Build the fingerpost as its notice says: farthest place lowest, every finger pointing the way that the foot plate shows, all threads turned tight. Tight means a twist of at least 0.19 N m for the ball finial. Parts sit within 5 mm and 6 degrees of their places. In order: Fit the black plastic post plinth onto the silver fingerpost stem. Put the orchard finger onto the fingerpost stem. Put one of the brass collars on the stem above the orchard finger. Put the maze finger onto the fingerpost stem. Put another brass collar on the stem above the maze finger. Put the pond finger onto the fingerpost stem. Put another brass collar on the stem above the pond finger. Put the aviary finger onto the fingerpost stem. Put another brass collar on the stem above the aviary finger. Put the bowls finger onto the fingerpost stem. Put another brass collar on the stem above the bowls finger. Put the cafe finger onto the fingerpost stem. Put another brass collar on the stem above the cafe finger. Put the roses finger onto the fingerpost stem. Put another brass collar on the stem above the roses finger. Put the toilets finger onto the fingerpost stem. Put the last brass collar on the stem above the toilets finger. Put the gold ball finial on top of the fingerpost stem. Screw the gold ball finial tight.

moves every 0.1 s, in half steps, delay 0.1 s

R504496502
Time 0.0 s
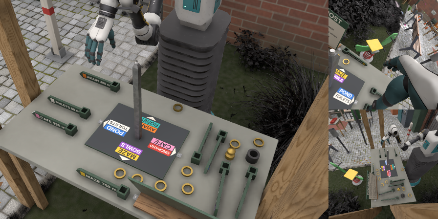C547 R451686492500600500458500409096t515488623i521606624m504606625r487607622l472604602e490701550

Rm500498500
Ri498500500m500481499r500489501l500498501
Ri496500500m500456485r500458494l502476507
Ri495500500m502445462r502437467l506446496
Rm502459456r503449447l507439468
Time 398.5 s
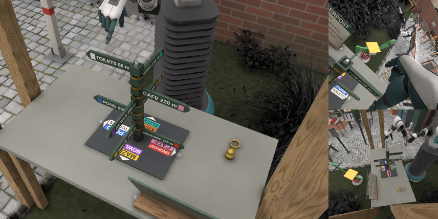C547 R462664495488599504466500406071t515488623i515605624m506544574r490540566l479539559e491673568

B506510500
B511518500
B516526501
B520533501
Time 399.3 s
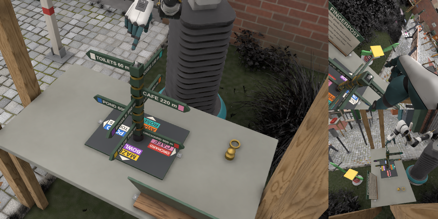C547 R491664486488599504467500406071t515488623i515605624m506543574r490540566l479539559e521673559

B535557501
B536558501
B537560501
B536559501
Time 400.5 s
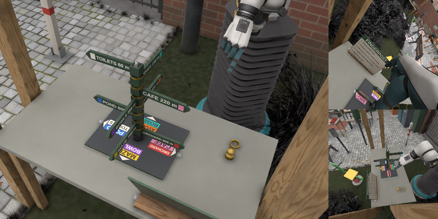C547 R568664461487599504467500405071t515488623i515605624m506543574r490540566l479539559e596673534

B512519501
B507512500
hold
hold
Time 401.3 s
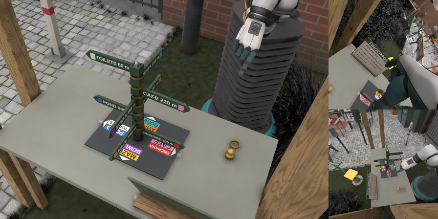C547 R574664459488599504468500405071t515488623i515605624m506543574r490540566l479539559e603673532

hold
hold
hold
hold
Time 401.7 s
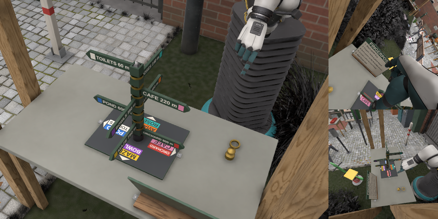C547 R574664459488599504468500405071t515488623i515605624m506543574r490540566l479539559e603673532

hold
hold
hold
hold
hold
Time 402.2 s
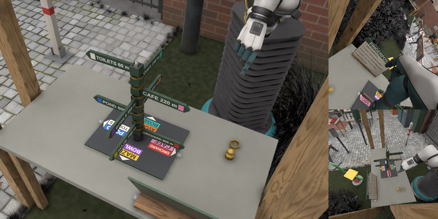C547 R574664459488599504468500405071t515488623i515605624m506543574r490540566l479539559e603673532

hold
R504516504499506497500t500514501i500486501
R508540506496512494500t500516500i500483499
R510568507494518490500t500514498i500485496
R512584508493522487500t500509493i500492493
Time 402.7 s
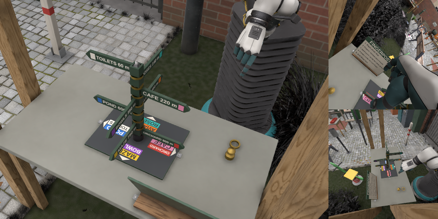C547 R575672459492600502461499408047t515503623i515588623m506543574r490540566l479539559e602681533

R513598511494524486500i500495492
R513602513492526485500t500503495
R513606515490526484500t500502498i500499500
R512606517490524484500t500506497i500496500m500500499r500500499l500500499
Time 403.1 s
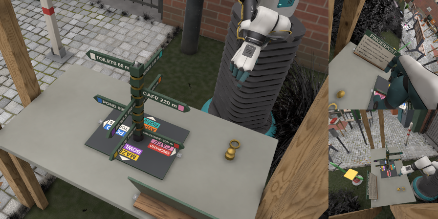C547 R578693461502600497445499416039t515509617i515583616m506543574r490540566l479539559e599702539

R511604519489524486500t499501497i500500499m500501500r500500501l501500500
R513606520489524486500t500500497m500501500r500500501
R513606524487522485500t500498499m500500501r500500501l500500501
R512606526487520485500
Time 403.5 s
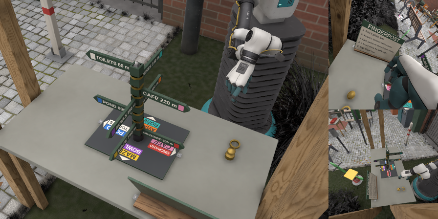C547 R581716464511599488432499427038t515511614i515583615m506544574r490540566l479539559e594720550

R510606530487518487500m500499500
R511606532485518486500
R512604535485518486500
R513604536484518487500
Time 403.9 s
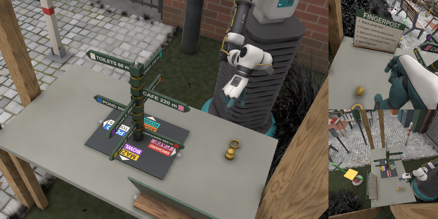C547 R583738470518595476423499436038t515511614i515583615m506543574r490540566l478539560e590734566

R515604537484516487500
R517604538484518487500
R519602538484518487500
R521602538483518489500
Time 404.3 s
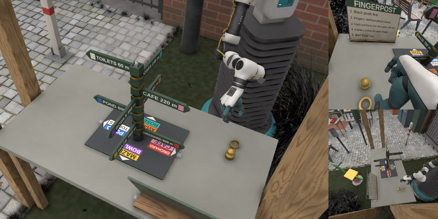C547 R586759476523590463416499446038t515510614i515583615m506543574r490540566l478539560e591745583

R522600536485518490500
R521592533487518491500
R518572527487516494500
R514556521489512495500
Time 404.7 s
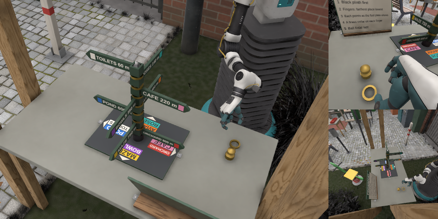C547 R590776482523585453410500456038t515510614i515583615m506543574r490540566l478539560e595749594

R508528511
hold
hold
hold
R502496501
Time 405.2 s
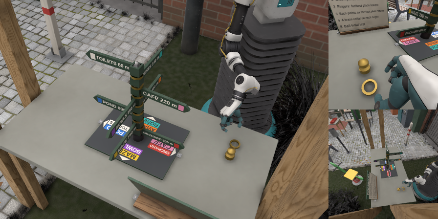C547 R591782483523583449409500459038t515510614i515583615m506543574r490540566l478539560e598751599

R503498499
R501498498
hold
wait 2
R506510492
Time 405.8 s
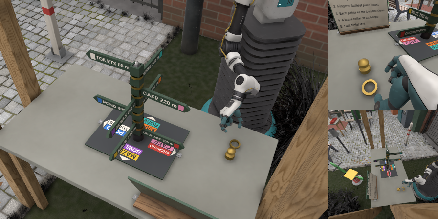C547 R591782483523583449409500459038t515510614i515583615m506543574r490540566l478539560e598751598

R509526482
R513542473
R515546470
R517546470
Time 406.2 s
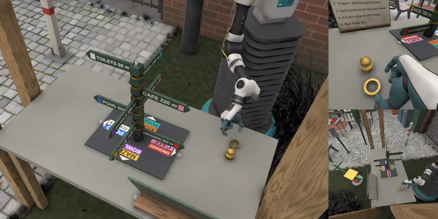C547 R593789479523583449409500459038t515510614i515583615m506543574r490540566l478539560e602750593

R514540476
R511530483
R508520488
R504510493
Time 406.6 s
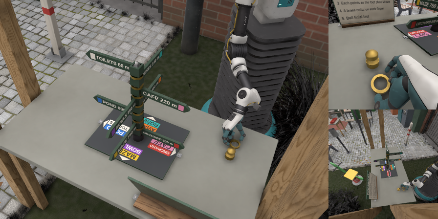C547 R595797474523583449409500459038t515510614i515583615m506543574r490540566l478539560e605749589

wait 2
R501498503
hold
R501502503t501505493i501495493
R501508503
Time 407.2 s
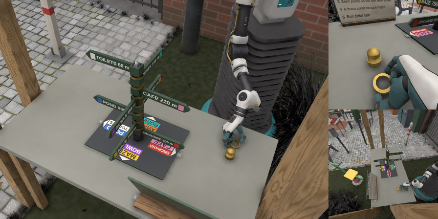C547 R595798473523583449409500459038t515510614i515583615m506543574r490540566l478539560e605749588

R501508503t500505494i500496494
Rt500504498i500496499
Rt499500500i501496500
Rt500501500i500499500
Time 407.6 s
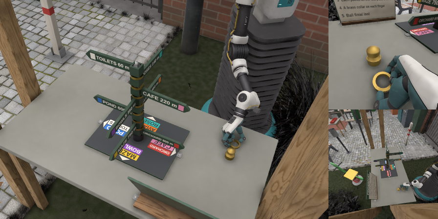C547 R595799473523583449409500459029t516516607i516577608m506543574r490540566l478539560e605749588

Rt500504499i500497498m500500499r500500499l501500499
Rt501509498i501493497m500500497r500500497l501500497
Rt501510498i502491497
R500496500m500500497r500500497l501500497
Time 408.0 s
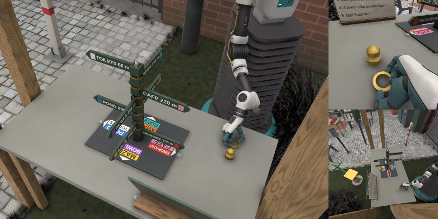C547 R595799473523583449409500459027t516518607i516576607m506543572r490540565l479539558e605749588

Rt501510498i501490498m500500497r500500497l500500498
R502490501m500500497r500500497l500500498
R502464501m500500497r500500497l500500498
R497434501
